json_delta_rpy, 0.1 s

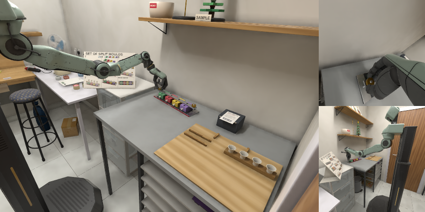R 849 -234 73, 0 0 -100, 43 -90 0, 18, tips 18 37 148, 31 74 150, 7 75 149, -13 52 68. Base. Camera -188 -947 594, 72 50 -48, 58 -81 3

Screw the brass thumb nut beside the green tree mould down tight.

{"arm": {"position": {"x": -0.2, "y": -0.5, "z": 0.5}, "rotation": {"roll": 0.0, "pitch": 0.0, "yaw": -0.2}, "grip": 0.15, "thumb": {"thumb_x": -1.0, "thumb_y": -6.5, "thumb_z": 1.5}, "index": {"index_x": 0.5, "index_y": 4.1, "index_z": 1.0}, "middle": {"middle_x": 0.0, "middle_y": 3.0, "middle_z": 1.0}}}
